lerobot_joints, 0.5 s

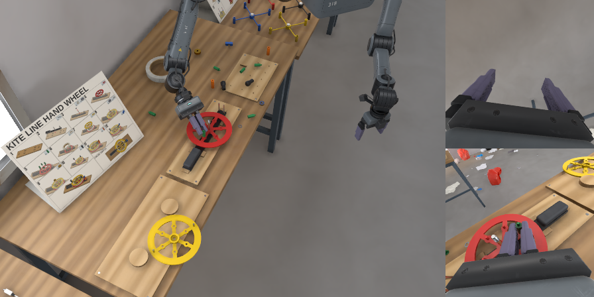R joints 44 106 -112 85 40 32 -90, 314 -685 871, 83 22 -51, 26 -97 0, 11. L joints 16 -10 -31 84 0 -103 32, 463 -18 743, 0 0 -100, 0 100 0, 94. Torso joints 369. Base. Camera 1260 -938 2097, -55 20 -81, 34 94 0
{"right_j1.pos": 44.3, "right_j2.pos": 105.8, "right_j3.pos": -112.1, "right_j4.pos": 84.7, "right_j5.pos": 40.1, "right_j6.pos": 32.2, "right_j7.pos": -89.5, "right_grip.pos": 12, "left_j1.pos": 16.2, "left_j2.pos": -9.9, "left_j3.pos": -30.6, "left_j4.pos": 84.1, "left_j5.pos": -0.1, "left_j6.pos": -103.0, "left_j7.pos": 32.1, "left_grip.pos": 100, "t1.pos": 368.9, "forward.pos": 0.0, "left.pos": 0.0, "turn_left.pos": 0.0}

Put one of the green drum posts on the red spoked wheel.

{"right_j1.pos": 44.7, "right_j2.pos": 104.8, "right_j3.pos": -113.3, "right_j4.pos": 83.8, "right_j5.pos": 41.2, "right_j6.pos": 32.1, "right_j7.pos": -88.9, "right_grip.pos": 0, "left_j1.pos": 16.2, "left_j2.pos": -9.9, "left_j3.pos": -30.6, "left_j4.pos": 84.1, "left_j5.pos": -0.1, "left_j6.pos": -103.0, "left_j7.pos": 32.1, "left_grip.pos": 100, "t1.pos": 368.9, "forward.pos": 0.1, "left.pos": 0.1, "turn_left.pos": 0.0}
